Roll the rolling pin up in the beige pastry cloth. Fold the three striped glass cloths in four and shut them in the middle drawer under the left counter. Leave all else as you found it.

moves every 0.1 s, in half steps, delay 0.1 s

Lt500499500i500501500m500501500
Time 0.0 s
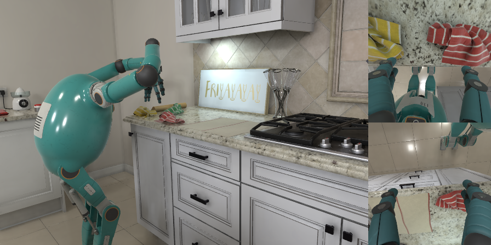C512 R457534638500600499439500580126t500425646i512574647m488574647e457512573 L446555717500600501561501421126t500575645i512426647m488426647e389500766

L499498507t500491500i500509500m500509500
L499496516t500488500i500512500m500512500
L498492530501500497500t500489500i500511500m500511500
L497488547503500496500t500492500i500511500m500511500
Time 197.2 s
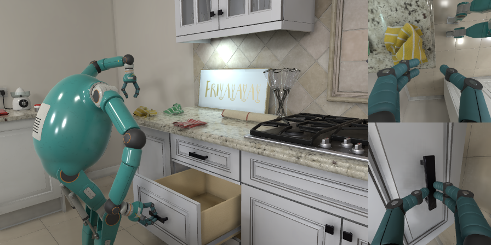C512 R457675575567550555462587468008t500490642i512515646m488515646e442577554 L407549747500600500415500447041t500530645i512472647m488471646e341500784

R481500485
R483500484
R481500485
R483500484
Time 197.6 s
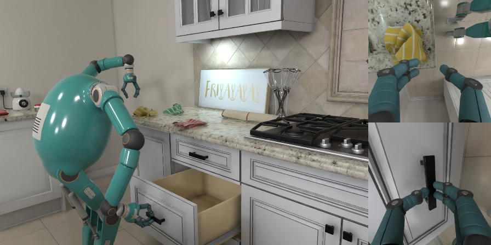C512 R454675573567550555462587468008t500491642i512515647m488515647e440578554 L407549747500600500415500447041t500530645i512472647m488471646e341500784

R485500488
R489500492
hold
hold
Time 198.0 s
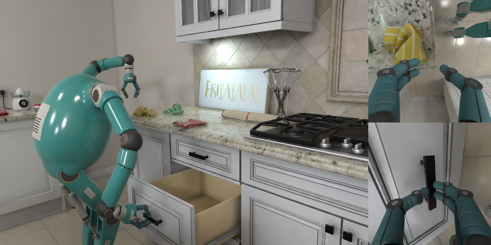C512 R451675570567550555462587468007t500491642i512515647m488515647e438579553 L407549747500600500415500447041t500530645i512472647m488471646e341500784

hold
R495500496
R491500491t500517491i500481490m500480490
R485500488
R484500486
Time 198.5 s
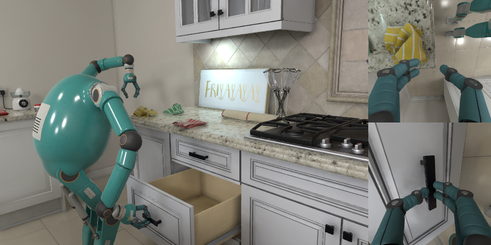C512 R450675570567550555462587468008t500490642i512515646m488515647e438579553 L407549747500600500415500447041t500530645i512472647m488471646e341500784

R483500484
R484500486
R483500484
R483500484
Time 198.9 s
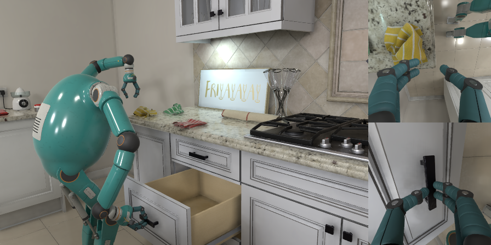C512 R447675567567550555462587468008t500490642i512515646m488515647e436580552 L407549747500600500415500447041t500530645i512472647m488471646e341500784

R485500488
R488500490
hold
hold
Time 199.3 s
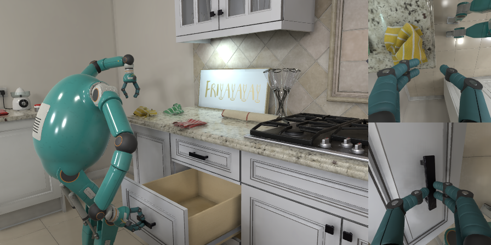C512 R444675565567550555462587468008t500490642i512515646m488515647e433581551 L407549747500600500415500447041t500530645i512472647m488471646e341500784

hold
R495500496
R492500493
R487500489
R484500486
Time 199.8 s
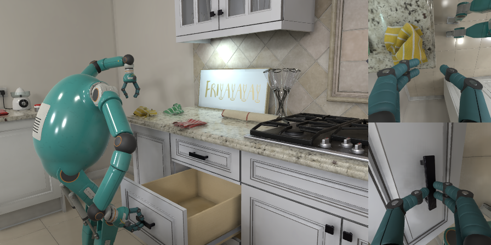C512 R443675564567550555462587468008t500490642i512515646m488515647e433581551 L407549747500600500415500447041t500530645i512472647m488471646e341500784

R483500484
R483500484
R483498484
R484498486500502500500
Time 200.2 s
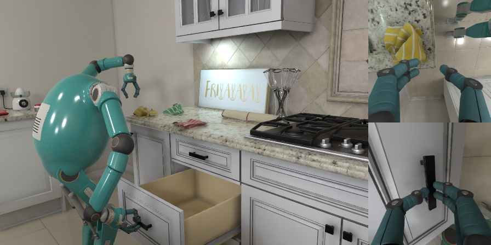C512 R440675561567550556462587468008t500490642i512515646m488515647e430582550 L407549747500600500415500447041t500530645i512472647m488471646e341500784

R487500489
R490500489
hold
Rt500516492i500480490m500479490
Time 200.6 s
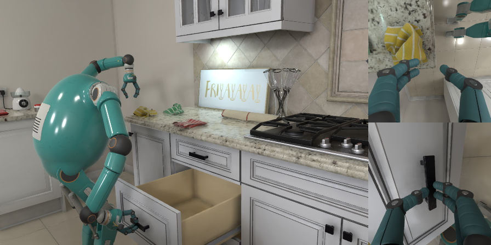C512 R438675559567550555462587468008t500490642i512515646m488515647e428582550 L407549747500600500415500447041t500530645i512472647m488471646e341500784

R499498498
hold
Rt500512495i500485493m500484493
Rt500504498i500495498m500494498
Rt500499500i500501500m500501500
Rt500498500i500502500m500502500
Rt500497500i500504500m500504500
Rt500496500i500505500m500505500
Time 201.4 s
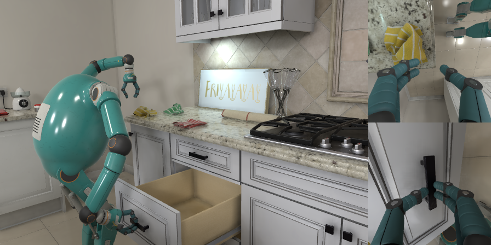C512 R437675559567550555462587468010t500489643i512516647m488516647e427582550 L407549747500600500415500447041t500530645i512472647m488471646e341500784

Rt500487502i500510500m500510500
Rt500487502
Rt500489502
Rt500494501
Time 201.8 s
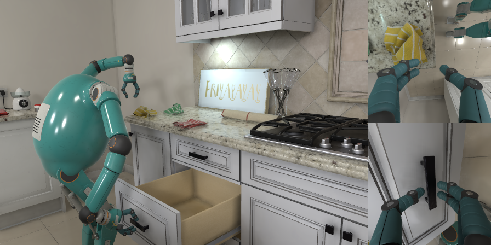C512 R437675559567550555462587469029t500479644i512524647m488525647e427582550 L407549747500600500415500447041t500530645i512472647m488471646e341500784

hold
hold
hold
Re509506509
R498502501e514514518
